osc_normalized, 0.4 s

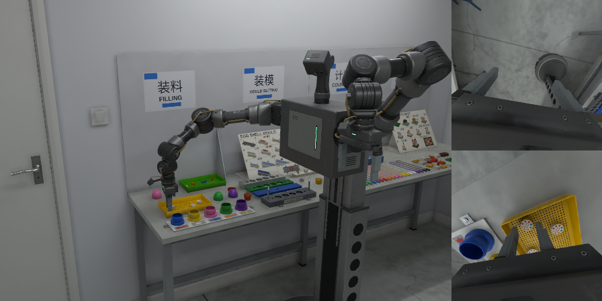R 584 -443 841, 0 0 -100, -17 -98 0, 35. L 357 523 1286, 0 0 -100, 0 -100 0, 110. Base. Camera 1178 1307 1660, -44 -85 -28, -89 46 0

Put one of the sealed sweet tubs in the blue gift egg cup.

[0.001, -0.001, -0.086, 0.000, 0.000, 0.000, 0.37, 0.000, 0.000, 0.000, 0.000, 0.000, 0.000, -1.00, 0.000, 0.000, 0.000]
